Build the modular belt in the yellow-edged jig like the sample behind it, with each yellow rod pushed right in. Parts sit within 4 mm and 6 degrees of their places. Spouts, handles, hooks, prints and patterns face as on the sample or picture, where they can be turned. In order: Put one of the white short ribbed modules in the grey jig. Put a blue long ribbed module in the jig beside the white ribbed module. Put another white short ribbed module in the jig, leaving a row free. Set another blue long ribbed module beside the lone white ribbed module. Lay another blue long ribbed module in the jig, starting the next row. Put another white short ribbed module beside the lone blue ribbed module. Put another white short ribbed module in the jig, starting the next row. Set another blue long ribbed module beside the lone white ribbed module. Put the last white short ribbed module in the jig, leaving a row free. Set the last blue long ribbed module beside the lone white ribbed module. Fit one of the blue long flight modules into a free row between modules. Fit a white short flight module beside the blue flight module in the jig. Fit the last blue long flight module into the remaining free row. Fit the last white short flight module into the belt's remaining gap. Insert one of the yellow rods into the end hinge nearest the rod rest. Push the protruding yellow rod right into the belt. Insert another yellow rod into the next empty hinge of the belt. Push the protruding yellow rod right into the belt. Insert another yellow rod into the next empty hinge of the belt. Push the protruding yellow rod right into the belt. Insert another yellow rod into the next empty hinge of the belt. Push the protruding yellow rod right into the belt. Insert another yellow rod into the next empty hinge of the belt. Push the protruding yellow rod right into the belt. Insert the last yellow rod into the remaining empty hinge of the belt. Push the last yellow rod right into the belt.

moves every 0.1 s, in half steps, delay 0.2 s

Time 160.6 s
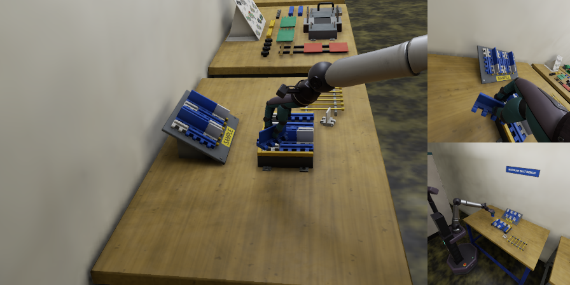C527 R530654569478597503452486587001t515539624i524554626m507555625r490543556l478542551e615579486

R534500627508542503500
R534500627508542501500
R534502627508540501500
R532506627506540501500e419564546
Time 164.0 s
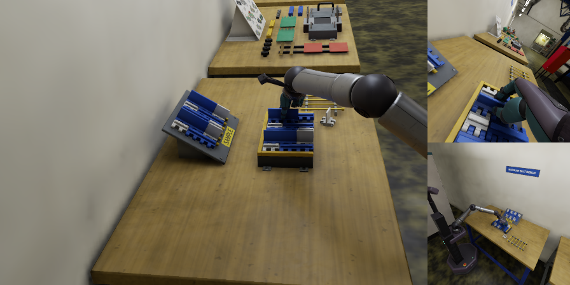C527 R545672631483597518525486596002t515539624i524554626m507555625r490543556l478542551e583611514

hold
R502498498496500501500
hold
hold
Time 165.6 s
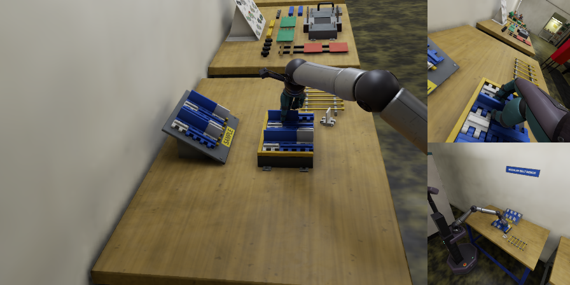C527 R545674632480598507526498597016t515531625i524562626m506562625r490541563l478540557e586612520

R502466500500498500500
R510448503500492498500r500499501l501500501
R519438507500482498500r500499501
R533448510501470496500
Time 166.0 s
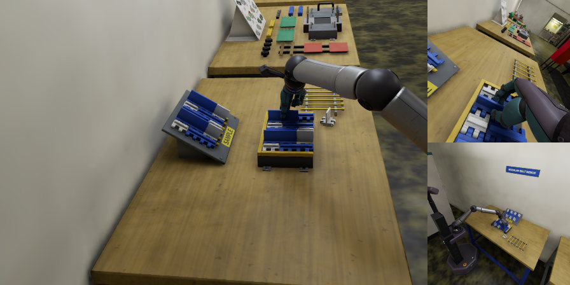C527 R546669632480598507524498597016t515531625i524562626m506562625r490541565l478540558e587610520

R541468513499462494500r500500501l500499501
R546484518499456494500
R548490520499454494500
R550494519501454494500
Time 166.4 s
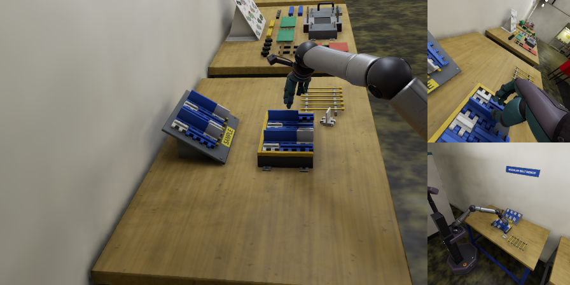C527 R552663635483598502503498600016t515531625i524562626m506562625r490540566l479539560e596604524

R548496518501454494500
R548498516501454494500
R548498516501454492500
R548498516503452492500
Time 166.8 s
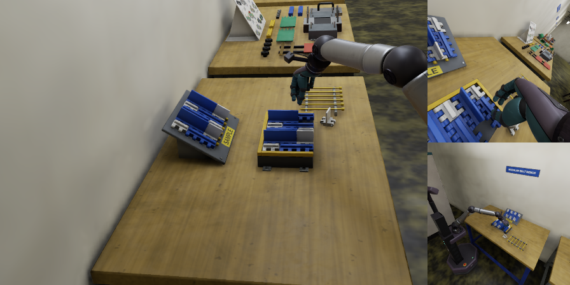C527 R560662638487599498475499597016t515531625i524562626m506562625r490540566l479539560e607601530

R548496518503452494500
R548498516503454494500
R548498516503454494500
R548500516505454495500
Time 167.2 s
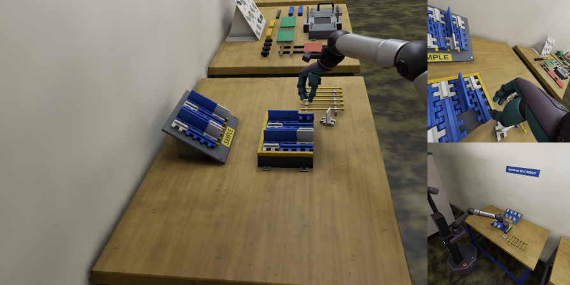C527 R569662642492600496449499586016t515531625i524562626m506562625r490540566l479539560e617602538

R548502516505454495500
R550508517505454495500
R548516516505454495500
R549530514504454497500
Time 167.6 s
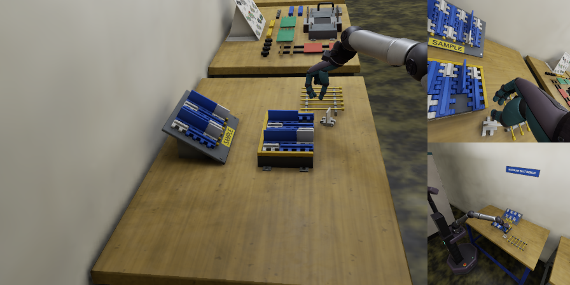C527 R577663645497600497427500568016t515531625i524562626m506562625r490540566l479539560e625606545

R545540514504458497500
R533546510504468499500
R520544505504480499500
R510530501502490500500
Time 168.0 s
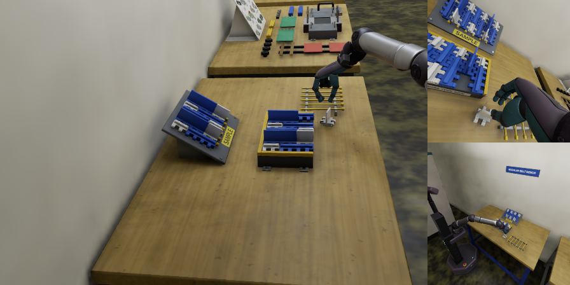C527 R585669648500600499412500547016t515531625i524562626m506562625r490540566l479539560e631614552

hold
hold
hold
R501518496
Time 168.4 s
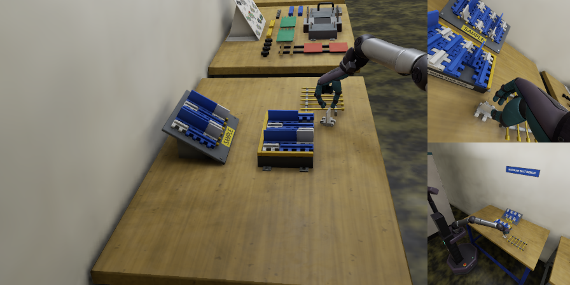C527 R586673648500600500410500543016t515531625i524562626m506562625r490540566l479539560e632616554

R499536496
R499550496
R500548498
R502538498
R502526498
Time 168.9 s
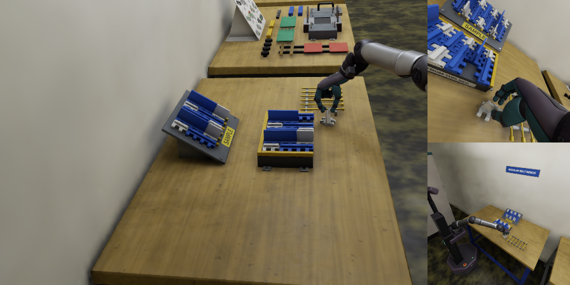C527 R586680648500600500410500543016t515531625i524562626m506562625r490540566l479539560e632617554

hold
R501504496
hold
hold
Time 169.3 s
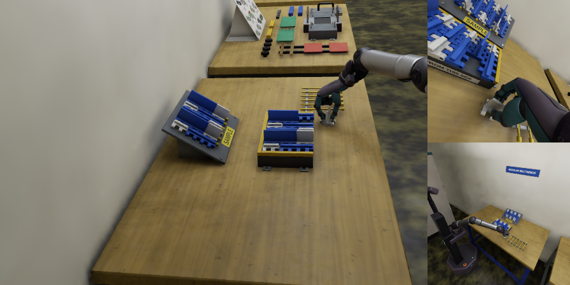C527 R586684648500600500410500543016t515531625i524562626m506562625r490540566l479539560e632618555

hold
Rt500506500i500493500m500495500
hold
Rt500506499i500493499m500495500
Rt500506499i499493499m500495500
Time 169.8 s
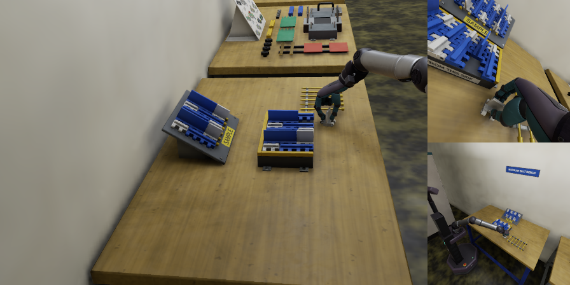C527 R586684648500600500410500543009t515535625i524558626m506559625r490540566l479539560e632618555

Rt500505500m500495500
Rt500501500i499499500m500499500
Rt501506497i499498498m500498498r500500499l500500499
Rt501512495i499495498m499496497r500500497l501500497
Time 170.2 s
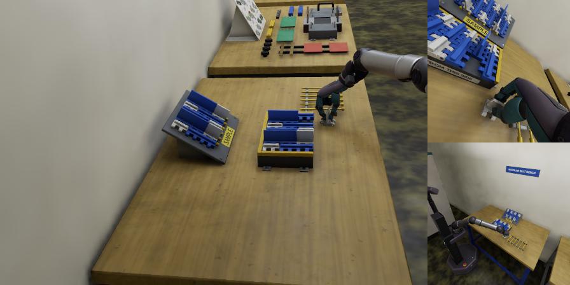C527 R586684648500600500410500543004t515536625i524554626m507555626r490540566l479539560e632618554

Rt502515494i499493497m499494496
Rm499494497r500500497l501501497
Ri498493497r500500497l501501497
hold
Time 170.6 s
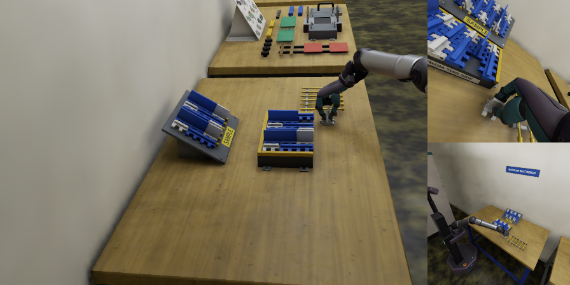C527 R586684648500600500410500543002t515538624i524554625m506555625r490540563l479539557e632618555

Rr500500497l500500498
R502496498r500500497l500500498
R502492498
R502484498t501513496r500501497l500501498
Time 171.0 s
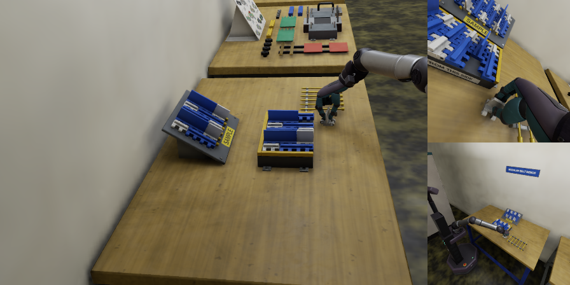C527 R586684648500600500410500543002t515538624i524554625m506555625r491540560l479540554e632618555

R501468496500502500500
R501448494500504500500
R500432484502512502500
R502424472503524504500r499501499l500501499
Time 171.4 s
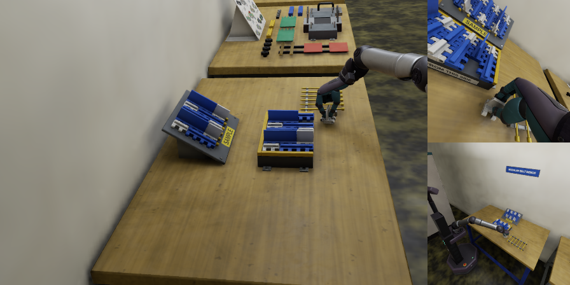C527 R586681648500600500410500544002t515538624i524554625m506555625r491541557l479541552e632617554

R499428462503534504500e489412432
R495442457503540506500e484414423
R491460457505544507500
R491476459505546507500
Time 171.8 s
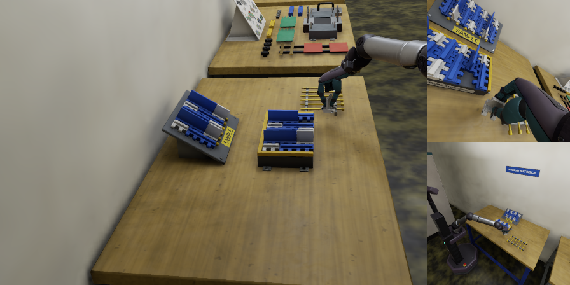C527 R585668643497600502420497559002t515538624i524554625m506555625r490542556l478542551e631602543

R489486460507546505500
R487494464507546505500
R482496465507546505500
R480498469508546503500
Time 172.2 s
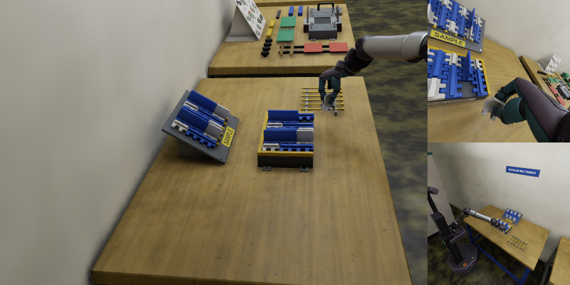C527 R583665636494600507440491579002t515538624i524554625m506555625r490542556l478542551e626592530

R475498473508546503500
R473498474508546503500
R471498478508546503500
R468498480508546501500
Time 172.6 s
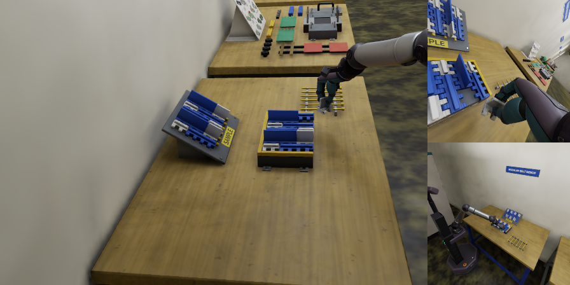C527 R579665632495599513464486592002t515538624i524554625m506555625r490542556l478542551e616589520

R464500483508546501500
R461502487508546501500
R459504491510546501500
R458506495510544499500
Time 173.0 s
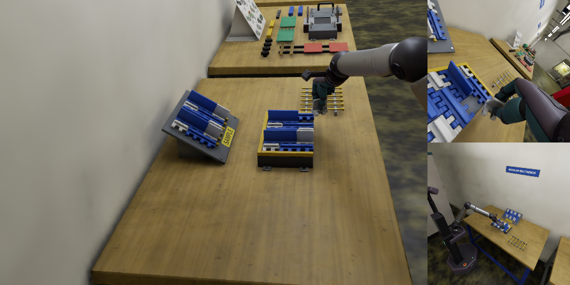C527 R573665629498598518491482598002t515538624i524554625m506555625r490542556l478542551e598594510

R462510495508538499500
R470514498506530499500
R482512498504520499500
hold
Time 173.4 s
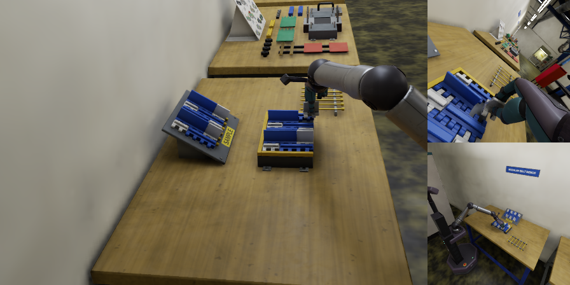C527 R566667628503597523515477596002t515538624i524554625m506555625r490542556l478542551e582607504

hold
R502500500
hold
hold
hold
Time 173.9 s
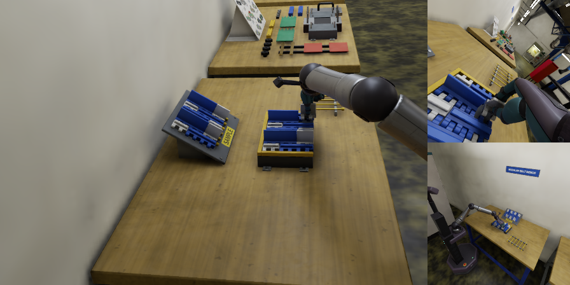C527 R565668628505597524519475595002t515538624i524554625m506555625r490542556l478542551e579610504

hold
hold
R502500498
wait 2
R502498500
hold
R502498498500500502500
R495500495501506504500
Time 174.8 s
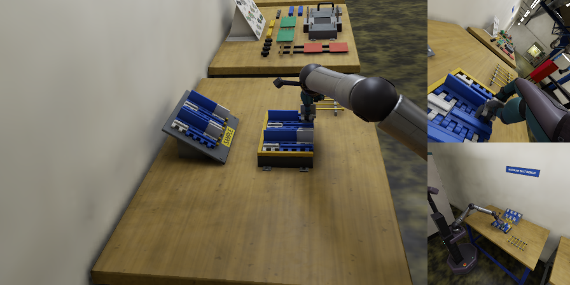C527 R565669628505597524519476595002t515538624i524554625m506555625r490542556l478542551e579610504

R489502493501510504500
R489506493501510504500t501513495m500495498r500501499
R497508496
R502512498
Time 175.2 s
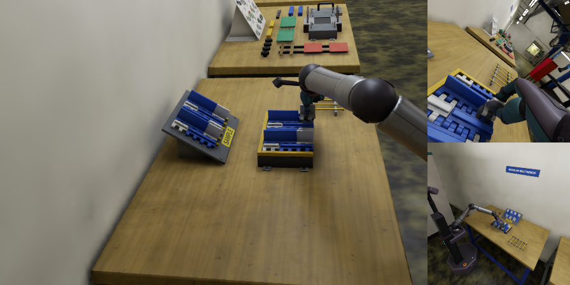C527 R564669628504597524522476594002t515538624i524554625m506555625r490542556l478542551e577612503

R502514498
hold
R500504498498500500500
R502502502490500503500
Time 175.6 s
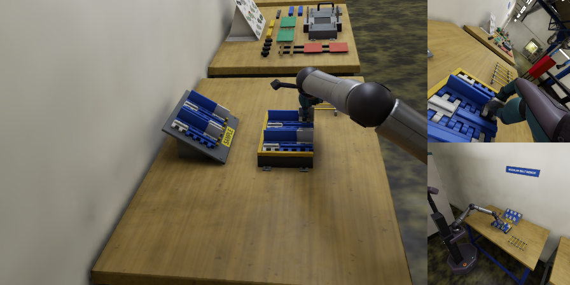C527 R563671628504597524524476594002t515539624i524554625m506556625r490543556l478542551e577613503

R503506508477500503500
R506510515471500506500
R504514515469500506500
R503510508477500505500
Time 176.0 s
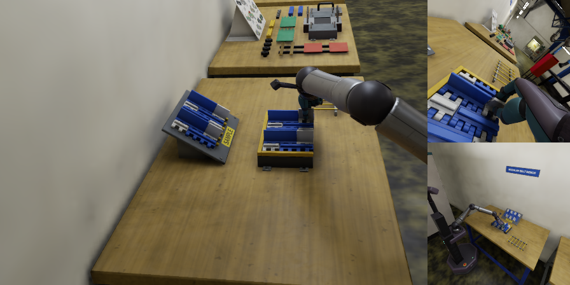C527 R563673628503599516525484596002t515539624i524554625m506556625r490543556l478542551e580612509

hold
hold
hold
hold
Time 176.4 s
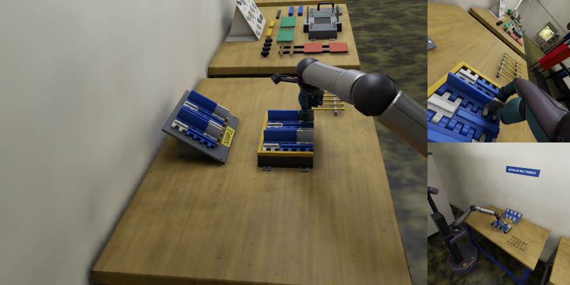C527 R564675629500600504525496597002t515539624i524554625m506556625r490543556l478542551e583612515

Rt501510497i499494498m500496498
Rt500503499i500498499m500499499
Rt500499500i500501500m500501500
Rt500497500i500503500m500503500
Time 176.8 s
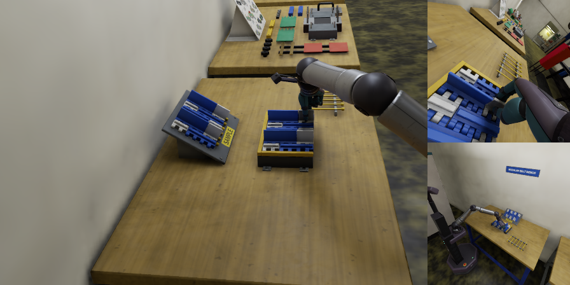C527 R564674629500600504525496597002t515538624i524554625m506556625r490543556l478542551e583612515

Rt500495500i500505500m500505500
Rt500494500i500507500m500506500r500500503l500499504
Rt500496500m500503500r500499503l500499503
Ri500503500r500498507l501498506
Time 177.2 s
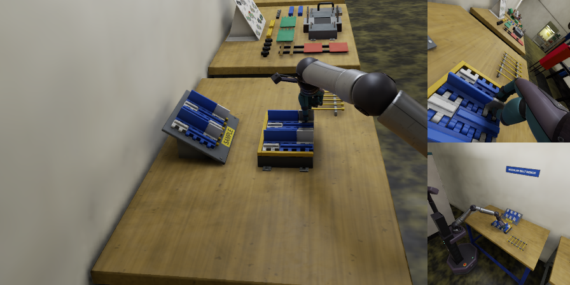C527 R564674629500600504525496597010t514534624i524558625m506560625r490543556l478542551e583612515

Rt501500500r500499503l500499503
R502496498l500500503
R502494498r500500502l500500502
R502490500
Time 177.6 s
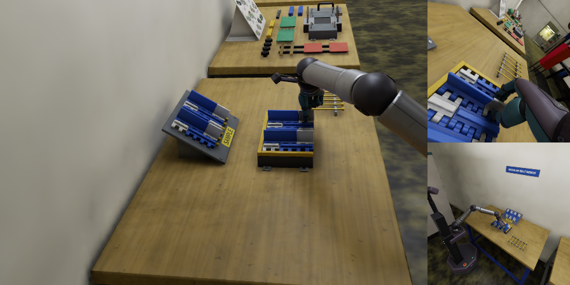C527 R564674629500600504525496597016t515532624i524562625m506562625r490541562l478540556e583611515

R502486500
R502472500r500500502l501500501
R502458498r500500502
R502442498r500500502
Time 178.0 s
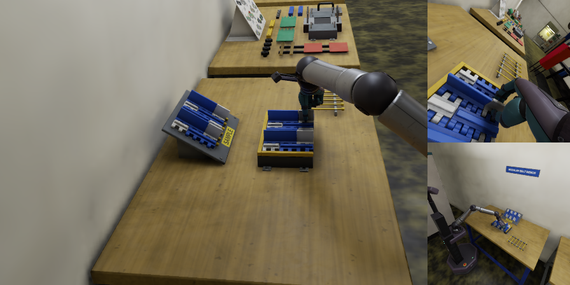C527 R564673629500600504525496597016t515532624i524562625m506562625r490541563l478539558e583611515

R502436498l500500501
R502444498r500499501
R502458498
R502476498
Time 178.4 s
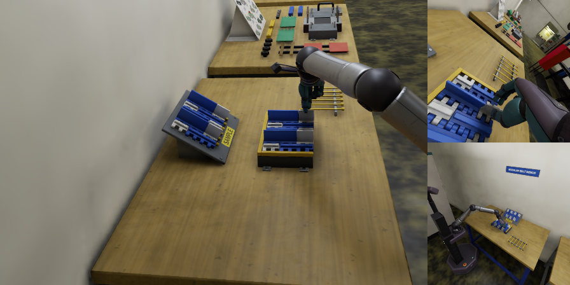C527 R564663629500600504525496597016t515532624i524562625m506562625r490541565l479539559e586608515

hold
hold
hold
B500499500
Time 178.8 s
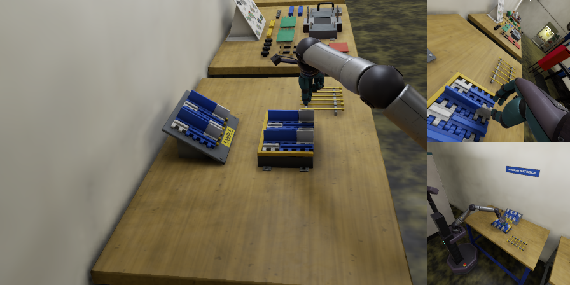C527 R564659629500600504525496597016t515532624i524562625m506562625r490540566l479539560e586607515

B499496500
B497489500
B495480500
B493471500
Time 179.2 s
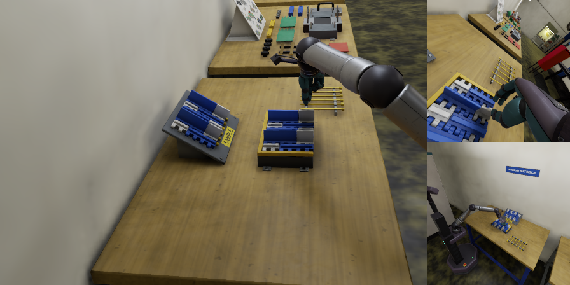C527 R564659631500600504525496597016t515532624i524562625m506562625r490540566l479539560e587607517

B491463500
B490457500
B488451500
B487445500
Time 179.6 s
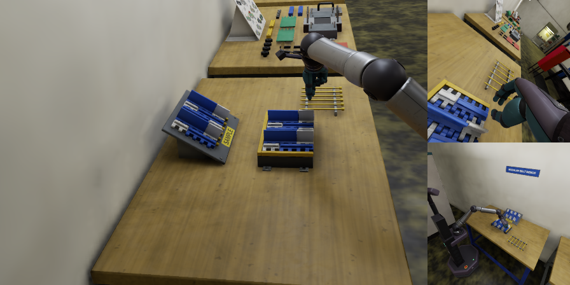C527 R571659644500600504525496597016t515532624i524562625m506562625r490540566l479539560e593607530

B485440501
B485436501
B484433500
B483431500
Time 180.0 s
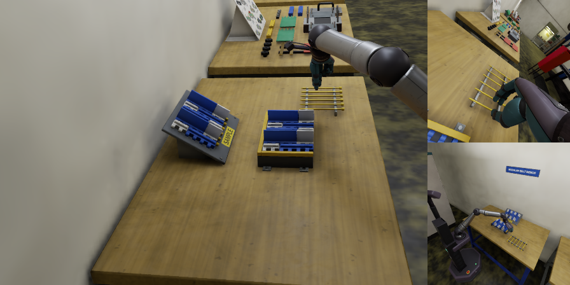C527 R581659667500600504525496597016t515532624i524562625m506562625r490540566l479539560e604607553

B483430500
B483430500
B483431500
B484433501
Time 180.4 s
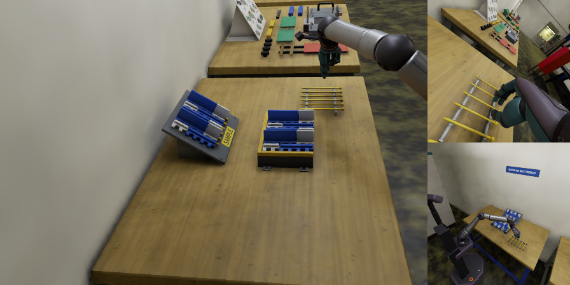C527 R594659695500600504525496597016t515532624i524562625m506562625r490540566l479539560e617607581

B485436501
B485440500
B486445500
B488450500
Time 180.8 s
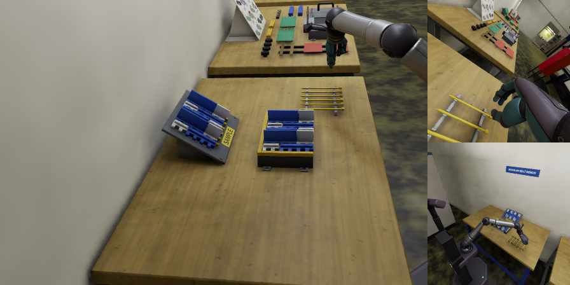C527 R606660721500600504525496597016t515532624i524562625m506562625r490540566l479539560e629607607

B490457500
B491464500
B493472500
B495480500
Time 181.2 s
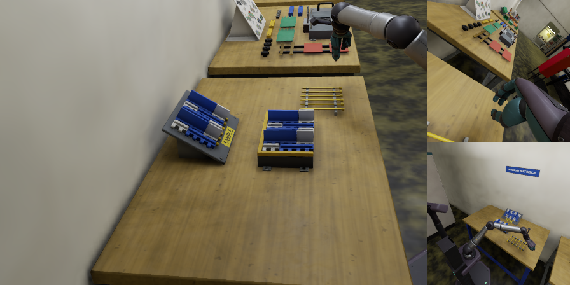C527 R614660739500600504525496597016t515532624i524562625m506562625r490540566l479539560e637607624

B497488500
hold
hold
hold
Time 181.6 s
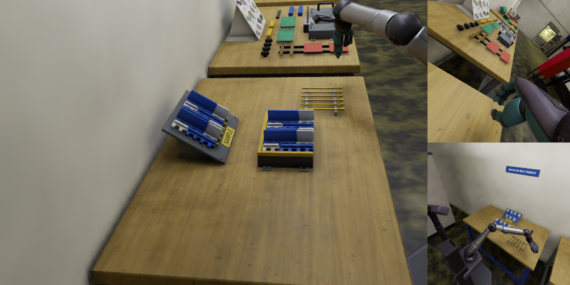C527 R617660744500600504525496597016t515532624i524562625m506562625r490540566l479539560e640607630

hold
hold
Rt500499500i500501500
Rt500493502i500509502m499495497
